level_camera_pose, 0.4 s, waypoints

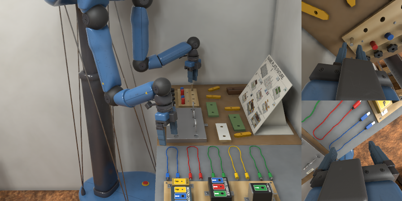R 47 826 1343, 10 99 -10, -49 -4 -87, 94. L 220 872 2061, 0 100 0, -73 0 -68, 30. Base. Camera 964, -1 44 90, 100 3 0
R512706586510599490451496413094 L555718765500600500427500432030 B500500500

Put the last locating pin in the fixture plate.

L555729765500600499427500432030
